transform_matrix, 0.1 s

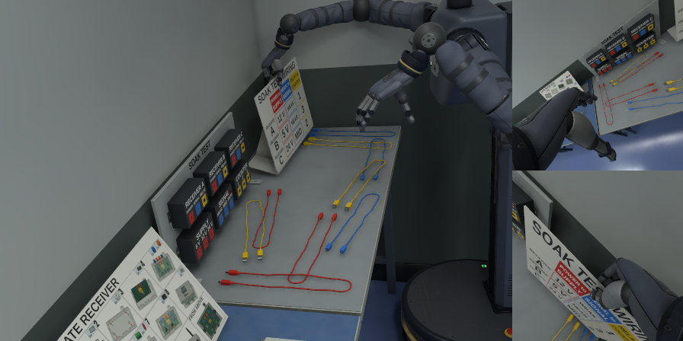R 648 -274 290, -16 1 -99, 98 -7 -16, 0, tips 15 41 124, 19 54 125, 3 51 125, -12 48 120, -27 53 109. L 316 461 394, 0 0 -100, -100 0 0, 96, tips 15 12 123, 21 -106 124, 4 -106 125, -13 -107 122, -28 -104 102. Base. Camera 419 1833 953, 15 -89 -43, -98 -10 -15
right matrix: 0.072 0.985 -0.160 0.648 0.997 -0.071 0.009 -0.274 -0.003 -0.160 -0.987 0.290; gripper: 0.000; thumb: 0.015 0.041 0.124; index: 0.019 0.054 0.125; middle: 0.003 0.051 0.125; ring: -0.012 0.048 0.120; little: -0.027 0.053 0.109
left matrix: 0.000 -1.000 -0.001 0.316 -1.000 0.000 0.000 0.461 0.000 0.001 -1.000 0.394; gripper: 0.096; thumb: 0.015 0.012 0.123; index: 0.021 -0.106 0.124; middle: 0.004 -0.106 0.125; ring: -0.013 -0.107 0.122; little: -0.028 -0.104 0.102
base: 0.000 0.000 0.000

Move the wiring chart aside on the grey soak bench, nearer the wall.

right matrix: 0.074 0.985 -0.158 0.663 0.997 -0.074 0.008 -0.275 -0.004 -0.158 -0.987 0.276; thumb: 0.015 0.063 0.114; index: 0.019 0.041 0.120; middle: 0.004 0.045 0.122; ring: -0.012 0.047 0.120; little: -0.027 0.053 0.108
left matrix: 0.000 -1.000 0.000 0.315 -1.000 0.000 0.000 0.462 0.000 0.000 -1.000 0.394
